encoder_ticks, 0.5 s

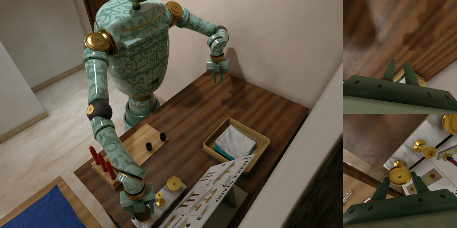R joints 67 39 -38 37 75 -92 48, 616 -525 90, 18 -10 -98, 54 84 2, 58. L joints 60 46 -55 124 109 -132 50, 438 206 179, 19 1 -98, 87 46 18, 24. Torso joints 313. Base. Camera 897 -651 897, -48 50 -72, 74 67 -2
2814,2486,1617,2468,2901,1006,2594,58,2732,2569,1423,3463,3283,551,2616,24,313,0,0,2048

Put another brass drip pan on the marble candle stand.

2813,2478,1616,2447,2893,1026,2579,53,2732,2569,1423,3464,3283,551,2616,24,313,0,0,2048
